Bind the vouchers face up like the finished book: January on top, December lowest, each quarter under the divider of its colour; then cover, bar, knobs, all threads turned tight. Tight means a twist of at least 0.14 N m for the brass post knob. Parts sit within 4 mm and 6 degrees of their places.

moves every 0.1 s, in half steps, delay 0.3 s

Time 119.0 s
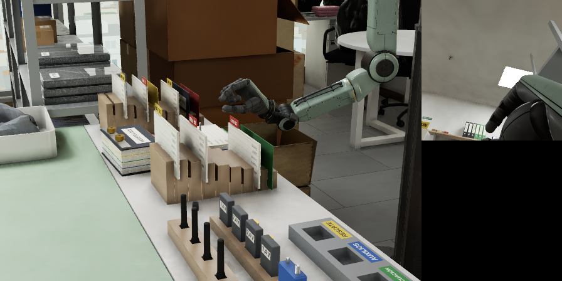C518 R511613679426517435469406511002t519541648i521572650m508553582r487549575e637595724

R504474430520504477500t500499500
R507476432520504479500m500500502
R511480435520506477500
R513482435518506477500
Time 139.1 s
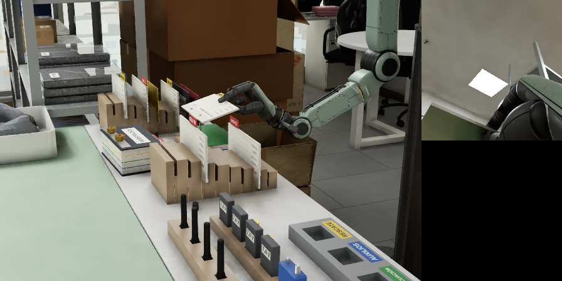C518 R510614682406510467483403519000t519548648i522565650m508555576r487552568e636595726

R498518498
R500516500502498500500
R500512500
R500508502
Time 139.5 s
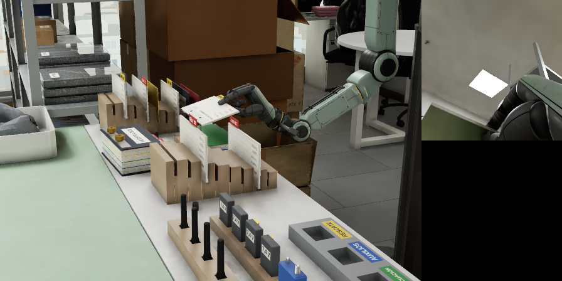C518 R510616682406509467484403519000t519548648i522565650m508555576r487552568e634595726

R500510500
R500514500
R500520500
R500526500
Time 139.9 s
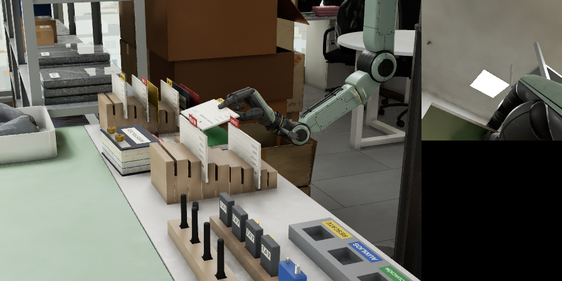C518 R510619682406510466484403518000t519548648i522565650m508555576r487552568e632595725

R500524500
R500520500
R500512500
hold
